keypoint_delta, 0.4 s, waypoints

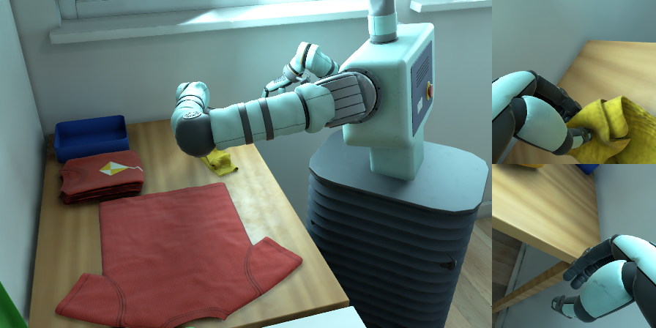R 91 691 1441, 0 100 0, -99 0 14, 19, tips 13 24 105, 18 56 105, 4 55 105. L -128 691 1289, 0 99 13, 1 13 -99, 6, tips 12 -30 104, 18 -48 105, 3 -48 105. Base. Camera 1536, 0 53 85, 100 0 0

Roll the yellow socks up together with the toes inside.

R500500500496500501505500500t500500500i500500500m500500500 L510507462492491560487483546t502489496i500508496m500504498 B500500500
